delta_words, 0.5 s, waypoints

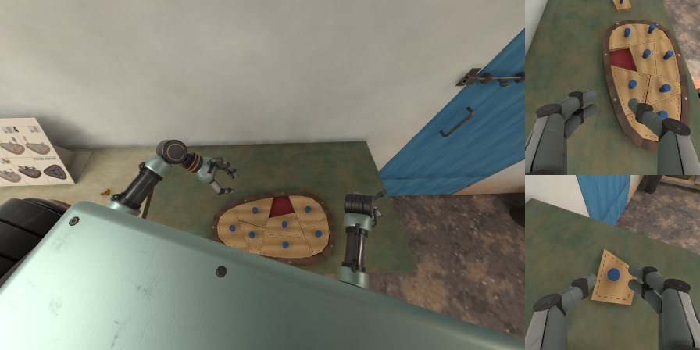R 415 702 277, 56 76 32, 49 0 -87, 44, tips 0 -31 146, 12 30 146, -12 30 146. L -113 615 329, 63 77 -2, -3 -1 -100, 43, tips 0 31 146, 12 -30 147, -12 -30 147. Base. Camera 776, 0 86 51, 100 0 0

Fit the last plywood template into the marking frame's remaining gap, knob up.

R right 12 down 38 away 7 tipnear 1 close 17t500511500i500492500m500491500 L right 0 open 1t500501500i500499500m500500500
